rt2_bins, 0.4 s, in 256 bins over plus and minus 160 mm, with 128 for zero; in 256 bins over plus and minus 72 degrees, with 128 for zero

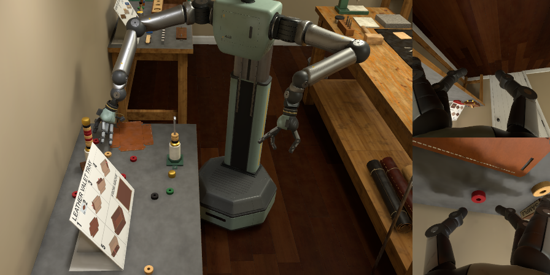R 671 -496 51, 47 -28 -84, 51 86 0, 53, tips 0 -36 145, 23 103 129, 0 35 146, -23 102 129. L 494 392 182, 39 7 -92, -16 99 1, 53, tips 0 36 145, 23 -102 129, 0 -35 147, -23 -102 129. Base. Camera 1978 719 1291, -73 -35 -59, -45 89 4

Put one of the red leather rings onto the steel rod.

0 132 125 110 128 128 128 168 128 132 128 128 128 128 128 124 128 128 128 128 128 128 128 128 128 128 146 128 128 128 128 128 128 128 128 128 128 128 128 128 128 128
